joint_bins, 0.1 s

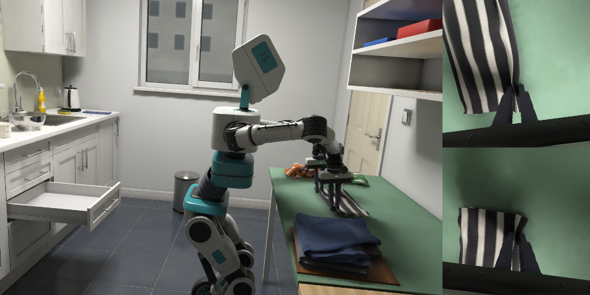R joints 108 28 -121 97 -83 63 -28, 499 -132 814, 12 1 -99, -99 -5 -12, 13. L joints 82 30 -87 99 77 -88 -18, 482 106 815, 12 0 -99, -99 -4 -12, 13. Torso joints 286. Base. Camera 61 -1625 1353, -5 98 -20, 100 6 7

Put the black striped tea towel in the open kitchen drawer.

128 129 128 129 126 126 129 13 128 129 128 128 127 129 128 15 128 128 128 128
